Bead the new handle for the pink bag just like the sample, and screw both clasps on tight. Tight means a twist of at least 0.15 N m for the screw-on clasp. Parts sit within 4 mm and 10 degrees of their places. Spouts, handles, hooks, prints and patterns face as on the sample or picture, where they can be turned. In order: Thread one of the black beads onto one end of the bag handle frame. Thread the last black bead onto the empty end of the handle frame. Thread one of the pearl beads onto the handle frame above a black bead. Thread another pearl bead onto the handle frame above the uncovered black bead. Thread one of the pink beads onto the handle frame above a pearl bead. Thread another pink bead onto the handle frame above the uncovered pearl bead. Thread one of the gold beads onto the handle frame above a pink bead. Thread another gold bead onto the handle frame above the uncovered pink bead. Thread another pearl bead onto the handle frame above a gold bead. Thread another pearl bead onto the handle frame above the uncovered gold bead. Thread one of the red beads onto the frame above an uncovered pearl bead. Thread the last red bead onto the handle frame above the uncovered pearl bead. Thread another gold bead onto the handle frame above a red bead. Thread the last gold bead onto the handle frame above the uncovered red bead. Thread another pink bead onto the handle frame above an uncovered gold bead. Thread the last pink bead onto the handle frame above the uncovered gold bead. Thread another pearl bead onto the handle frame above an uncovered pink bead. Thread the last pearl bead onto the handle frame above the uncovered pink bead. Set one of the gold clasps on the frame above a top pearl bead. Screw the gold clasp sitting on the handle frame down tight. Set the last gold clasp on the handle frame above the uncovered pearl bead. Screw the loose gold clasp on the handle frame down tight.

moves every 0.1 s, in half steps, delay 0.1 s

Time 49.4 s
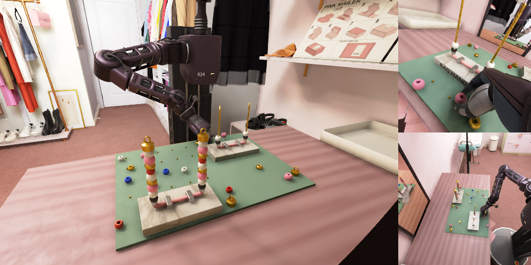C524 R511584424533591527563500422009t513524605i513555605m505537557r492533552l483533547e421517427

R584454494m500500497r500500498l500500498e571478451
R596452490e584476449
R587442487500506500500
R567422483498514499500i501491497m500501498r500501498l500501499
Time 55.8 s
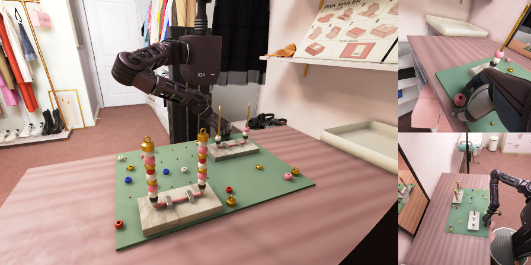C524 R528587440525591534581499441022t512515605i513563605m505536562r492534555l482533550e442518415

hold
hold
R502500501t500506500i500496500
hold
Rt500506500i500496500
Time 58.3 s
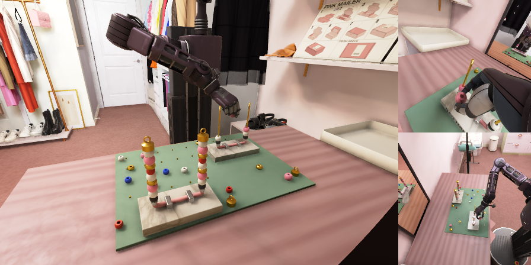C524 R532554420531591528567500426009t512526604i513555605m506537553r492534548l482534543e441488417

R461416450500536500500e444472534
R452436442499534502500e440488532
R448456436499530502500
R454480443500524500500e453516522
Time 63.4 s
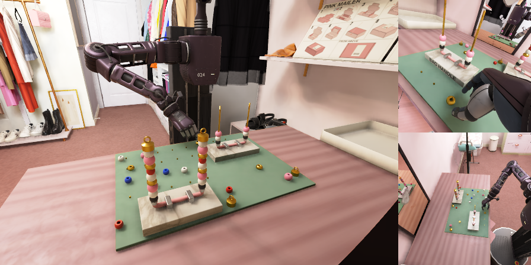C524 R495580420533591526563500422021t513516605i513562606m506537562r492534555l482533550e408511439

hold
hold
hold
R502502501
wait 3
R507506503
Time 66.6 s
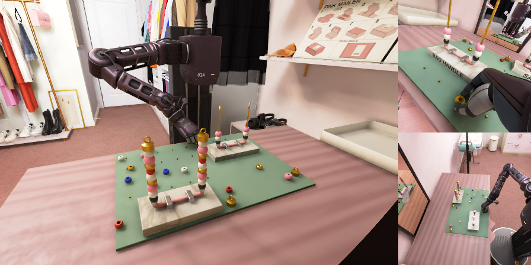C524 R500588421533591526563500422009t513524605i513553606m506537562r492534555l482533550e413515434

Rt501510497i502490496m500500497r500500497l501500498
Rt501510497i502491497
R502498501t501511497i501490497m500500497l501500498
R502496501i501490497m500500497r499500498l500500498
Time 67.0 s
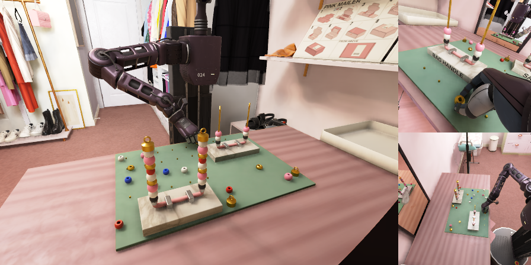C524 R500588421533591526563500422008t512524604i513552605m506537559r492534553l483533548e413515434

R502486501r499500498l500500498
R503474499
R505452493m500500497r500500498l500500498
R508428484
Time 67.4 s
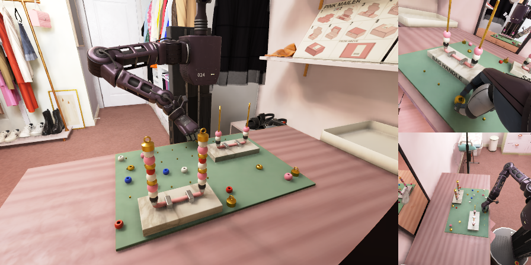C524 R500583421533591526563500422008t512525604i513552606m506537556r491534551l482533546e411513435

R511406477
R516396470m500500498r500501498l500501498
R521394468
R526394467500502500500
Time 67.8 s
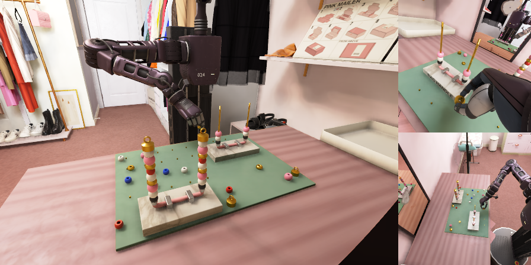C524 R503563415533591526563500422008t512525604i513552606m506537554r492535548l482534544e410505435

R534396468500506500500
R543398472500510500500e532452474
R559414482502516501500m500501499r500501499l500501499
R574434497500524500500
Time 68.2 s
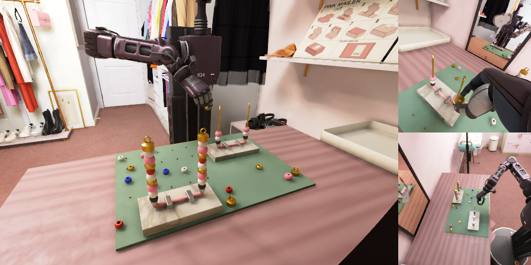C524 R511543409534591524557500418008t512525604i513552606m506537553r492535548l482534543e416496430

R591460508500532500500
R606480516500536500500
R609494517500536500500
R607504516499532497500e636478450
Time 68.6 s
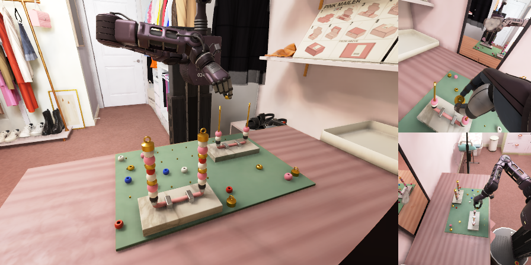C524 R531537411538591516537501407008t512525604i513552606m506538552r492536547l482535543e438488418

R589508514499526497500
R563510510499518497500
R534510507500510500500
R514506503500504500500
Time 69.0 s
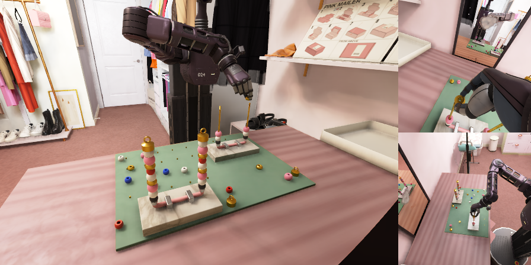C524 R544539413540591510524500403008t512525604i513552606m506538552r492536547l482535543e456487413

hold
hold
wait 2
R500508504
R500516504t502510497r500501500
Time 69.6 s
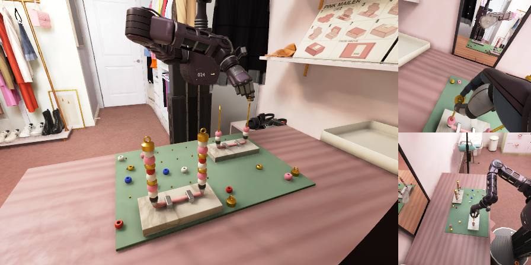C524 R545540413541591510524500403008t512525604i513552606m506538552r492536547l482535543e457487413

R501526503
R501532503
R503550503e509530493
R503566503e512540492
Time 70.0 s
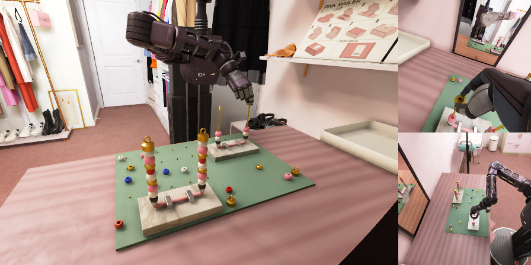C524 R545544413540591510524500403008t513525604i513552606m506538552r492536547l482535543e458490412

R501578503e512550492
R499578502e511552494
R499564502
R501544503
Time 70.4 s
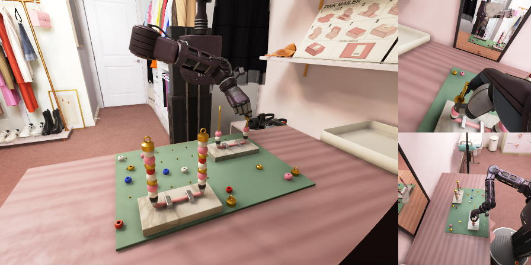C524 R545561413540591510524500403008t513525604i513552606m506538552r492536547l482535543e460501410

R501522503
hold
hold
hold
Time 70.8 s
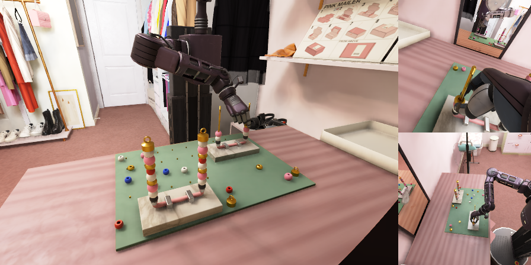C524 R545565413541591510524500403008t513525604i513552606m506538552r492536547l482535543e461504410

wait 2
Rt501508498i501492498
R499502502t500503499i500497499
Rt500499500i500501500
R497500501t500497500i500503500
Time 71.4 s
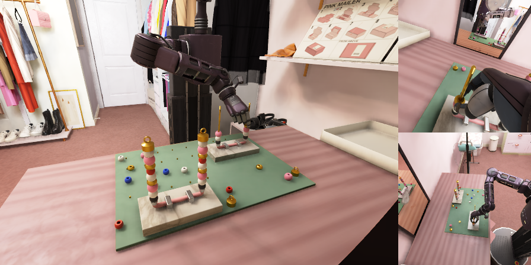C524 R545565413541591510524500403010t513524604i513553606m506538552r492536547l482535543e461504410

R496488500t500495500i500505500
R491470496500502500500t500491500i500510500m500499504r500498502l500499503
R481444488500504500500t500495500i500507500m500498506r500499503
R470426478500508500500m500499507r500498506l501499505e459448512
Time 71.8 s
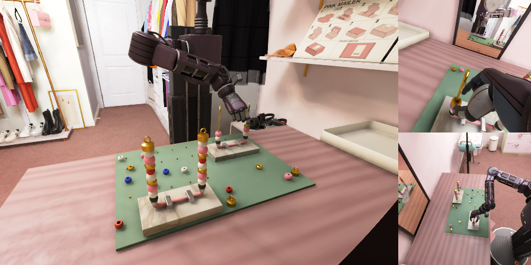C524 R542560412541591510523500403020t513517604i513562606m506537556r492535549l481534545e457501411

R456420464500514500500m499500505r500500504l500499502e448446518
R446422451500520500500m499500504r500500502l500500501e439450523
R437436441500524500500r500500502l500500501
R432454432500528500500i500499500m500500502
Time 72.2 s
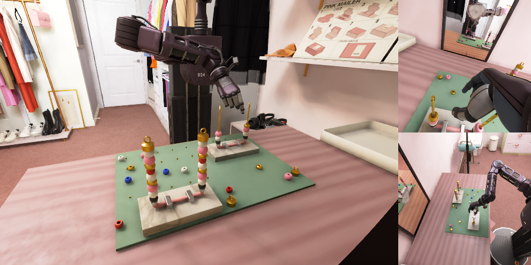C524 R532545402542591505511500401021t513517604i513563606m505536561r492535553l482533547e445491415

R427482428499530502500
R423506427499530502500t499500500r500499502l501499502e447510520
R424530431500530500500r500500501l500500501e452520518
R425544438500528500500r500500501l500500501e457530515
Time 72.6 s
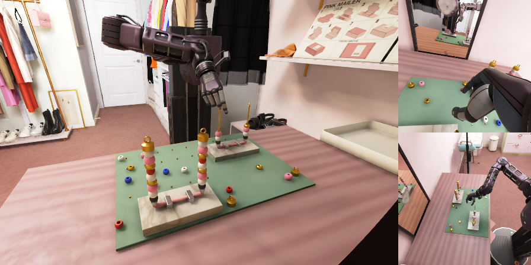C524 R517545387542591496490500400020t513516604i513562606m505536562r492534555l482533549e434493419

R424556447499530502500l500500501e460534514
R422562452497530501500e466532515
R420564458497532501500
R421564460500534500500
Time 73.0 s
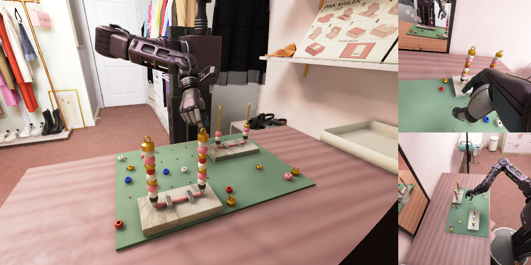C524 R501557376540591487470500405020t512517604i513562606m505536562r492534555l482533550e427499422

R420562462500534500500
R420564464500534500500
R416562467499532502500e483524511
R416560467499530502500e487520510
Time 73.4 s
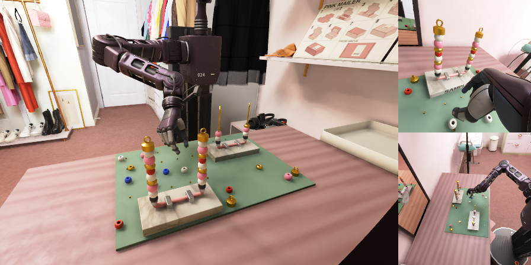C524 R484570368536591479449500414020t512517604i513562606m505536562r492534555l482533550e423506424

R420554469499526502500e487520510
R427546471500522500500e487520510
R442532479498516499500e491510507
R458520486498510499500e493508506
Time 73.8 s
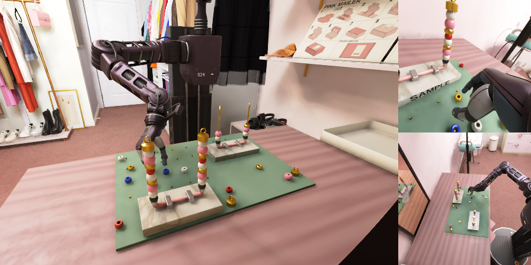C524 R469580362532591473436500423020t512517604i513562606m505536562r492534555l482533550e421509426

R481508493
hold
hold
hold
hold
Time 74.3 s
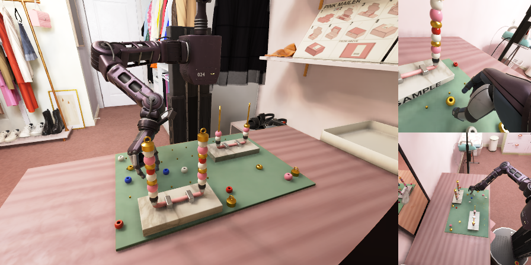C524 R466581361532591472435500424020t512517604i513562606m505536562r492534555l482533550e420509426

hold
hold
R501496503
hold
R501498503
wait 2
R506506496
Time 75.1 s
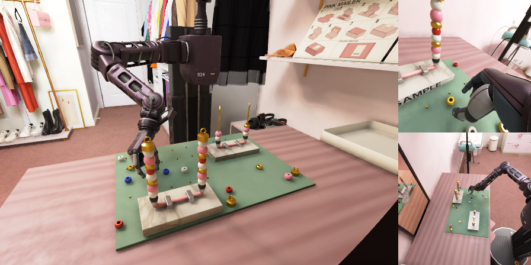C524 R467581361532591472435500424020t512517604i513562606m505536562r492534555l482533550e420509426

R511512489
R515522484
R515528482
R511530487
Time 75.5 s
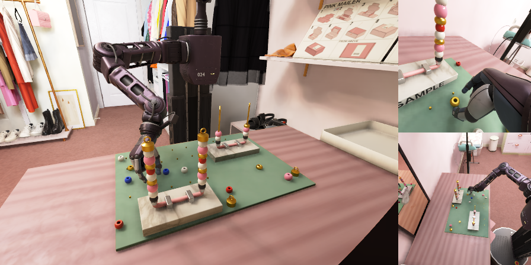C524 R469585358532591473435500424020t512517604i513562606m505536562r492534555l482533550e424511424

R507524492
hold
hold
R501500503
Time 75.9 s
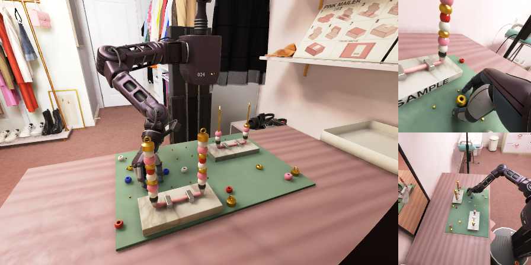C524 R470588357532591472435500424020t512517604i513562606m505536562r492534555l482533550e426513422

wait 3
Rt500505500i499494499
hold
Ri500494500
Rt500504500i500496500
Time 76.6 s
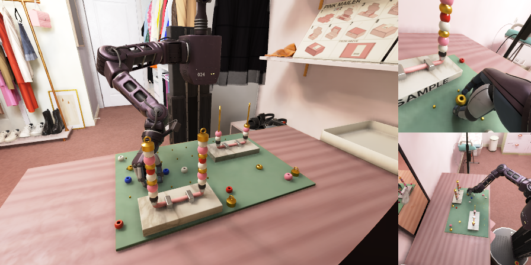C524 R470588357532591472435500424014t513520604i512557605m505536562r492534555l482533550e426513422

Rt500504500i501496500
Rt500504500i501495500
Rt500505500i501495500
Rt500501500i500499500
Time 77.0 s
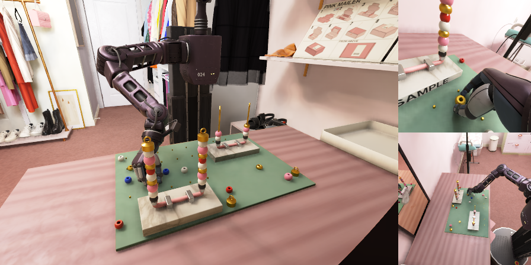C524 R470588357532591472435500424010t513522605i513553606m505536562r492534555l482533550e426513422

Rt500506498i500496498m500500499r500500499
Rt501510497i501492497m500500497r500500497l501500498
R502498501t500510497
R502496501t500507499i501494499m500500497
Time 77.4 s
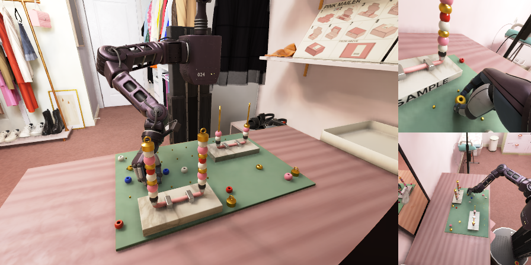C524 R470588357532591472435500424009t513524604i513552605m505537561r492534554l482533549e426513422

R502490501t499504499i500496499m500500497r500500498l500500498
R503478503t500504499
R508464507500494500500
R519448518500484500500r499501499l500501499
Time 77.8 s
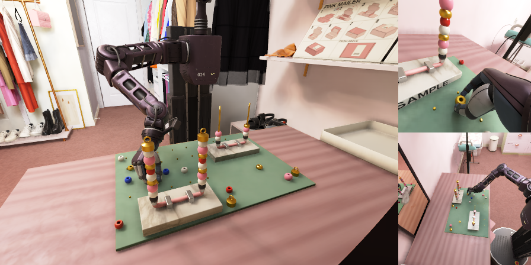C524 R470586357532591473435500424009t513523604i513552605m505537557r492534551l482533547e426512423

R528438526500472500500e472468517
R538438534500464500500
R543444538500460500500
R546448542500462500500t501506499i501495499
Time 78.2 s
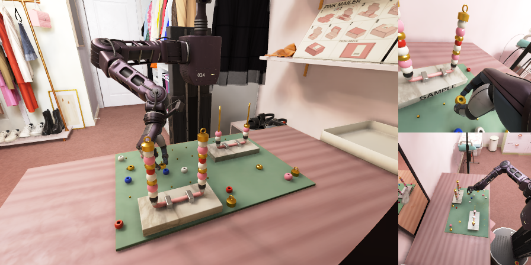C524 R477573363537591481454500411009t513523604i513552605m505537557r491535551l482534546e420506427

R548448542500460500500t501507498i501494498m500500499r500500499l500500499
R553446546500460500500t501506499m500500498
R556444550500460500500t501507499
R562438556500460500500t500506499
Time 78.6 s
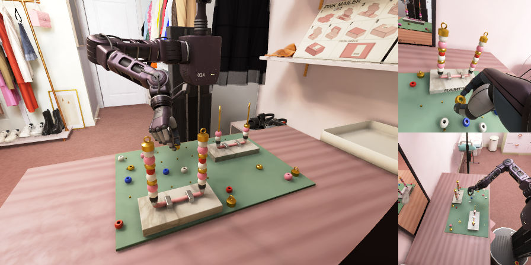C524 R487562373541591491480500402009t513523604i513552605m505537556r491535550l482534545e416503430

R566434560500460500500t500505499i500496499e499474504
R569434564500460500500t500506499i501495499m500500501e505470498
R570436562500462500500t500507498i501494498e511468494
R569440564502460501500t500508498i501493498m500501500r500501499
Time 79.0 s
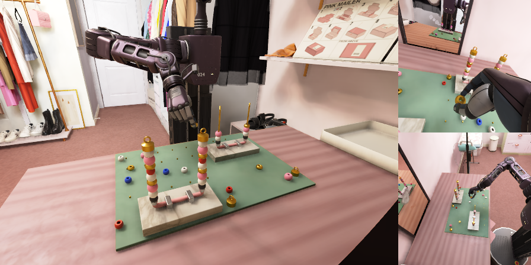C524 R500549385542591502507499400009t513524605i513553605m505537556r491535550l482534545e417497429

R568444561502460501500i501491498m500501498l500501499
R566452560501462498500t500508498r500501498
R562466556501466498500t501509498m500500498l500501498
R551484546500474500500
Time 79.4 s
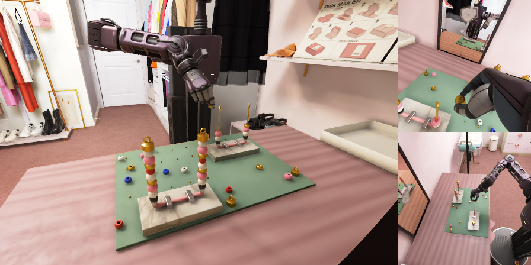C524 R513540397540591513533500405009t513524604i513552605m505538554r491536548l481535544e422492426

R536496534500482500500t500507498i501492497
R519502518500490500500t500504499i501495498l501500500
R508500507i501496499m500500502r500500501l501499502
Rr500499502
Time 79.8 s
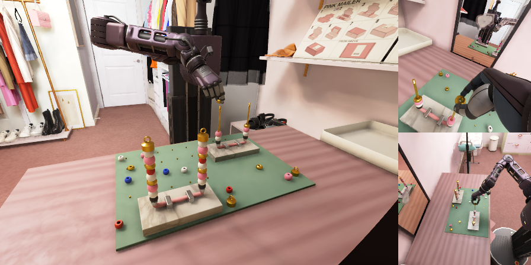C524 R518539402538591517541500409009t513523605i513552605m505537553r491536548l482535543e425491425

Rm500500503r500499502
hold
R502504501e502496501
R502512501
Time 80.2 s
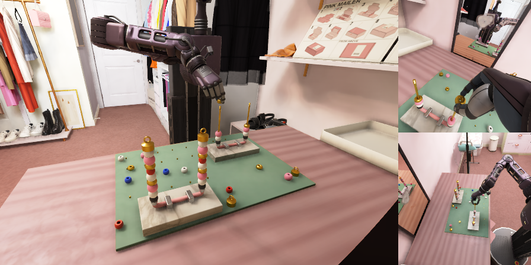C524 R518540402538591517541500409009t513523604i513553606m505537556r492535550l482534545e425491425

R502520501
R502528501
R502542501
R501560503
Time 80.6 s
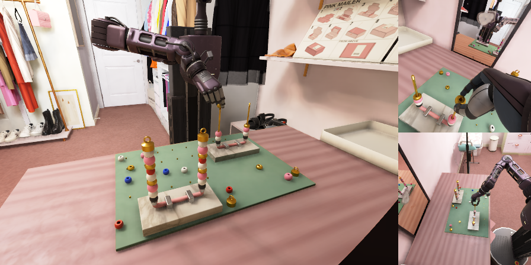C524 R518545402538591517541500409009t513523604i513553606m505537557r492535550l482534545e425494424

R501574503
R501580503
R501572503e513532490
R501554503
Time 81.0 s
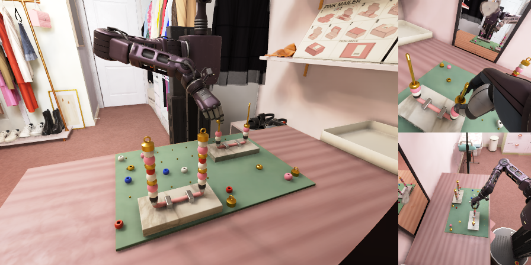C524 R518560402538591517541500409009t513523604i513553606m505537557r492535550l482534545e427501422

R501530503
R501512503
hold
hold
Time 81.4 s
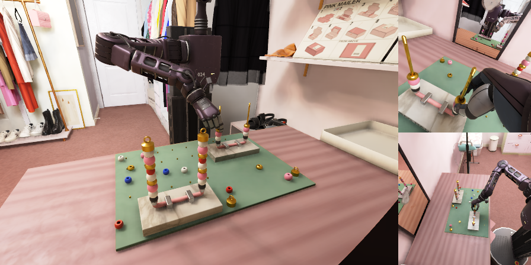C524 R518565402538591517541500409009t513523604i513553606m505537557r492535550l482534545e428503421

R502500501t501504499i500496499r500500501l500500501
R500500500t500501500i500499500
R500502500t500499500i500501500r500500499l500500499
R496502499t500497500i500503500r500500499l500500499
R485502494500502500500t500495500i500505500
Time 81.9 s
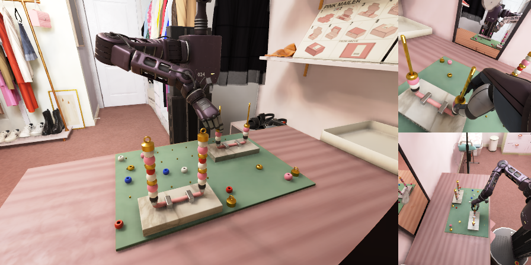C524 R518565401538591517541500409012t513522605i513554606m505537557r492535550l482534545e428503421

R472502489500508500500t500493500i500508500m500500502r500500502l501499502
R462506483500518500500t500496500l501499503
R457510479500526500500m500499504
R458514475500532500500m500499504r500500502l500500503
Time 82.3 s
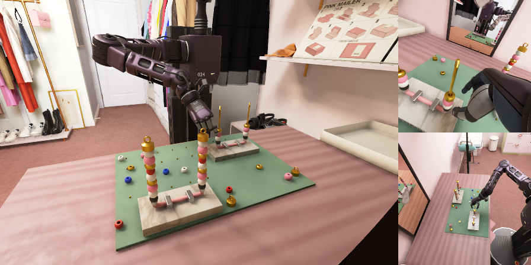C524 R511566398540591513531500405020t513517605i513562606m505537559r492535552l482533547e423505424

R459516473500536500500
R455524467500538500500r500500502
R447530460500540500500r500500502l500500501
R438536450499540502500e487512510
